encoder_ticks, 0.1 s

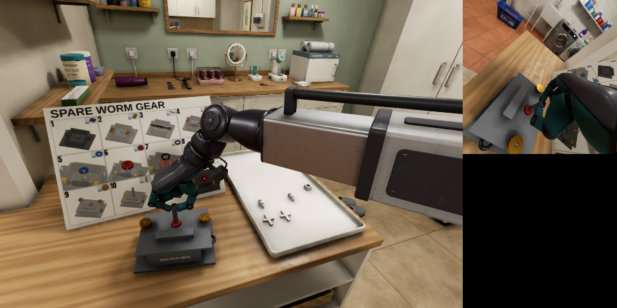R joints -58 84 120 27 -58 -53, 336 610 929, 4 -2 -100, -19 98 -2, 0, tips 18 35 104, 19 59 104, 7 33 70, -8 29 64, -17 31 56. Torso joints 696. Base. Camera -37 476 1297, 87 3 -50, 6 -100 4
1388,3003,120,2350,1386,1450,0,18,35,104,19,59,104,7,33,70,-8,29,64,-17,31,56,696,0,0,2048

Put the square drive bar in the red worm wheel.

1388,3003,120,2350,1386,1450,6,18,26,104,18,68,105,7,35,75,-8,30,68,-17,30,60,696,0,0,2048
